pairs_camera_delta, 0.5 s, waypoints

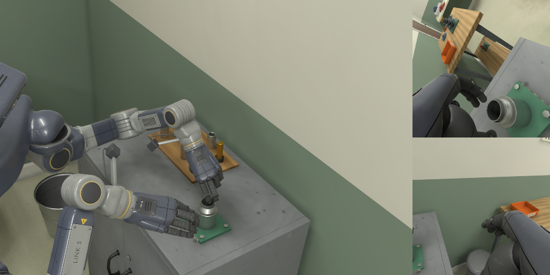R -83 178 1132, 19 43 88, 98 0 -21, 96, tips 15 -12 123, 21 106 124, 4 106 125, -13 107 122, -28 104 102. L 3 153 1441, 23 72 65, -38 -55 74, 45, tips 15 -17 125, 23 -77 125, 6 -77 125, -10 -41 65, -22 -39 58. Base. Camera 1079, 6 -82 -58

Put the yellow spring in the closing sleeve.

R: position x=+0 y=-1 z=+0 rotation rx=+0.0 ry=+0.0 rz=-0.1 | L: position x=-40 y=-112 z=+140 rotation rx=-6.7 ry=-20.9 rz=-12.4 thumb thumb_x=+0 thumb_y=+0 thumb_z=+0 index index_x=+0 index_y=+0 index_z=+0 middle middle_x=+0 middle_y=+0 middle_z=+1 ring ring_x=+0 ring_y=+0 ring_z=-1 little little_x=+1 little_y=+0 little_z=+2 | base forward=+0 left=+0 turn_left=+0.0
